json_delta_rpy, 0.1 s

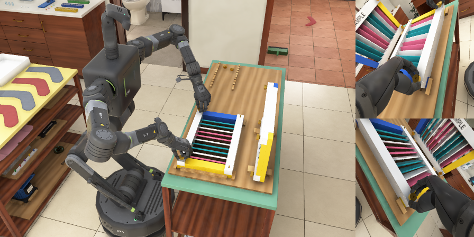R 385 -188 77, 0 0 -100, 87 50 0, 19, tips 15 30 125, 24 64 126, 6 64 126, -10 41 66, -21 39 59. L 385 194 75, 0 0 -100, -68 73 0, 19, tips 15 -30 124, 24 -64 125, 6 -64 124, -10 -40 65, -21 -39 59. Base. Camera 697 -1221 1171, -23 74 -63, 96 28 -3

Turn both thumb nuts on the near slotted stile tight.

{"right": {"position": {"x": -0.1, "y": 0.5, "z": -0.2}, "rotation": {"roll": 0.0, "pitch": 0.0, "yaw": -1.8}, "grip": 0.02, "thumb": {"thumb_x": 0.7, "thumb_y": 6.3, "thumb_z": -3.6}, "index": {"index_x": -0.2, "index_y": -3.7, "index_z": -2.0}, "middle": {"middle_x": -0.1, "middle_y": -3.4, "middle_z": -1.8}, "little": {"little_x": -0.2, "little_y": 0.0, "little_z": -1.6}}, "left": {"position": {"x": -0.3, "y": 0.1, "z": 0.3}, "rotation": {"roll": 0.0, "pitch": 0.0, "yaw": -1.8}, "grip": 0.03, "thumb": {"thumb_x": 0.5, "thumb_y": -2.5, "thumb_z": -1.5}, "index": {"index_x": -0.2, "index_y": 1.5, "index_z": -0.6}, "middle": {"middle_x": -0.2, "middle_y": 1.6, "middle_z": -0.7}, "ring": {"ring_x": 0.0, "ring_y": 0.0, "ring_z": -1.3}, "little": {"little_x": 0.3, "little_y": 0.5, "little_z": -2.0}}}
